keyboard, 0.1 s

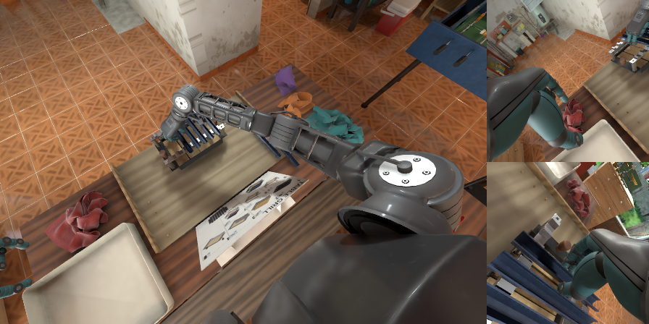R -282 667 397, -10 96 26, -79 8 -61, 20, tips 15 29 124, 24 64 126, 7 64 125, -10 42 56. L -445 405 -58, 0 100 0, 48 0 -88, 40, tips 15 -9 124, 15 -84 125, 7 -43 74, -10 -40 66. Base. Head -50 68. Camera 1660, 0 93 37, 100 0 0

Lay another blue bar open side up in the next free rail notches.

R> z7 L> x1
